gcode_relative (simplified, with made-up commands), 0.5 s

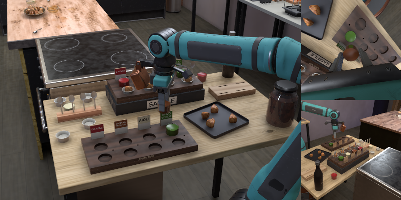R 373 152 948, 0 -1 -100, -76 65 0, 47. Camera -599 651 1587, 79 -36 -50, -42 -91 0

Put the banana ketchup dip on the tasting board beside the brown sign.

G91 G1 X-6.1 Y111.5 Z-24.0 A-0.3 B-0.3 C-3.7 S44.8
